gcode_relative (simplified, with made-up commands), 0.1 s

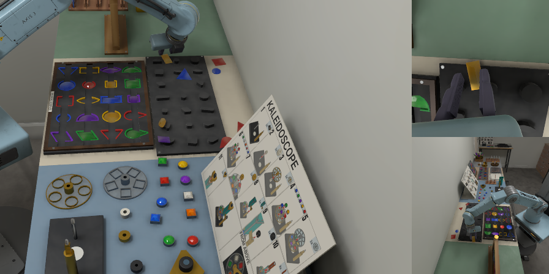R 703 -94 840, 19 47 -87, 93 -37 0, 27. Base. Camera -188 -1061 1672, 56 48 -68, 71 -70 8

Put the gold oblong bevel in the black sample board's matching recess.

G91 G1 X-0.2 Y-0.3 Z-4.3
